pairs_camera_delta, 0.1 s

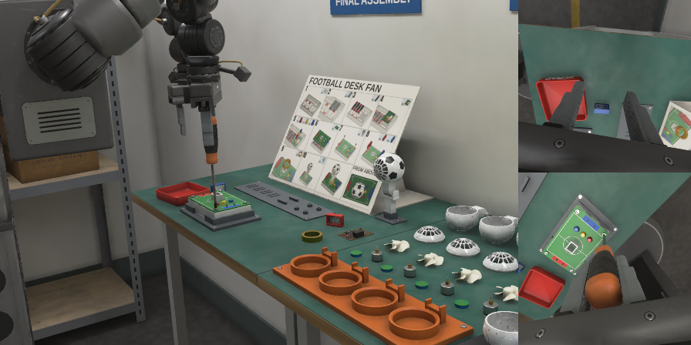R -103 -72 1373, 7 97 25, -10 25 -96, 29. L -172 -115 1725, 6 97 25, 93 -15 34, 48. Base. Camera 469, -6 -97 -25

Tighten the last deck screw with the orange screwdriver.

R: position x=+0 y=+2 z=+1 rotation rx=+2.0 ry=+30.8 rz=+7.5 grip=-8 | L: position x=+0 y=+0 z=+0 rotation rx=+0.0 ry=+0.0 rz=+0.1 | base forward=+0 left=+0 turn_left=+0.0
